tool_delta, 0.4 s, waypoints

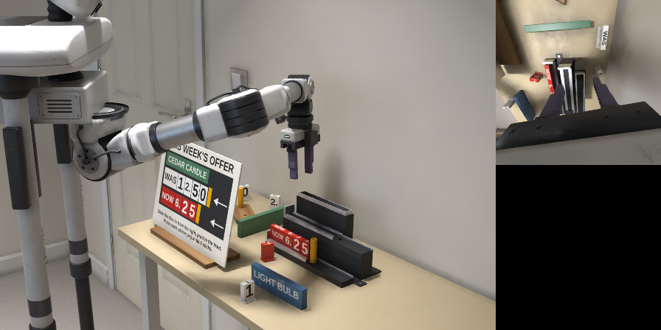R 139 566 1684, 4 100 -5, 66 1 75, 54. Base. Camera 753, 0 31 95, 100 0 0

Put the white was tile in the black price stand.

R566568553497449489500 B500500500
